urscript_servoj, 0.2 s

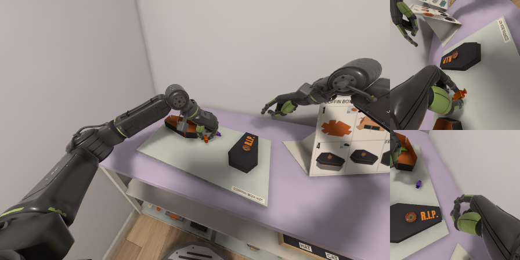R joints 92 56 -71 98 -98 75 -162, 541 -243 182, 0 0 -100, 91 42 0, 0, tips 33 78 95, 29 110 121, 5 41 64, -10 38 59, -22 37 54. L joints 73 28 -61 96 80 -73 -21, 502 16 97, 16 2 -99, -17 99 -1, 7, tips 15 -29 125, 16 -59 126, 7 -44 68, -10 -41 60, -21 -40 54. Torso joints 287. Base. Head 8 41. Camera 106 10 483, 74 10 -66, 14 -99 0
servoj([1.5979, 0.9708, -1.2379, 1.7030, -1.7064, 1.3020, -2.8349]) # right
rq_move(255) # right
set_thumb([0.033, 0.078, 0.095]) # right
set_index([0.029, 0.110, 0.121]) # right
set_middle([0.005, 0.041, 0.064]) # right
set_ring([-0.010, 0.038, 0.059]) # right
set_little([-0.022, 0.037, 0.054]) # right
servoj([1.2715, 0.4819, -1.0644, 1.6733, 1.4025, -1.2804, -0.3749]) # left
rq_move(236) # left
set_thumb([0.015, -0.029, 0.125]) # left
set_index([0.016, -0.059, 0.126]) # left
set_middle([0.007, -0.044, 0.068]) # left
set_ring([-0.010, -0.041, 0.060]) # left
set_little([-0.021, -0.040, 0.054]) # left
set_torso([0.287])
set_base([0.000, 0.000, 0.0000])
set_head([0.1375, 0.7194])

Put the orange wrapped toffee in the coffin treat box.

servoj([1.5961, 0.9717, -1.2384, 1.7043, -1.7073, 1.3003, -2.8345]) # right
set_index([0.029, 0.109, 0.122]) # right
set_middle([0.005, 0.040, 0.064]) # right
set_ring([-0.010, 0.037, 0.059]) # right
set_little([-0.022, 0.037, 0.055]) # right
servoj([1.2875, 0.5196, -1.0566, 1.5485, 1.4337, -1.2635, -0.4774]) # left
rq_move(255) # left
set_thumb([0.016, -0.036, 0.123]) # left
set_index([0.017, -0.053, 0.124]) # left
set_little([-0.020, -0.040, 0.055]) # left
set_torso([0.288])
set_base([0.000, 0.000, 0.0002])
